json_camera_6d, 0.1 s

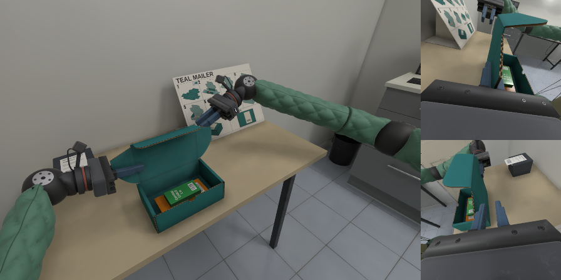R -29 -55 693, -76 63 -19, -55 -44 71, 21. L -203 76 589, 83 -16 54, 55 44 -71, 3. Base. Camera 504, -2 -84 -54
{"right": {"position": [-0.029, -0.055, 0.693], "rotation": [-0.362, -0.642, -0.676, -0.546, -0.442, 0.712], "gripper": 0.021}, "left": {"position": [-0.203, 0.076, 0.589], "rotation": [0.122, -0.885, -0.449, 0.548, 0.437, -0.713], "gripper": 0.003}, "base": [0.000, 0.000, 0.000]}

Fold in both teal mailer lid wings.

{"right": {"position": [-0.023, -0.029, 0.701], "rotation": [-0.208, -0.754, -0.624, -0.546, -0.440, 0.713], "gripper": 0.021}, "left": {"position": [-0.203, 0.076, 0.589], "rotation": [0.121, -0.885, -0.450, 0.548, 0.438, -0.713], "gripper": 0.000}, "base": [0.000, 0.000, 0.000]}
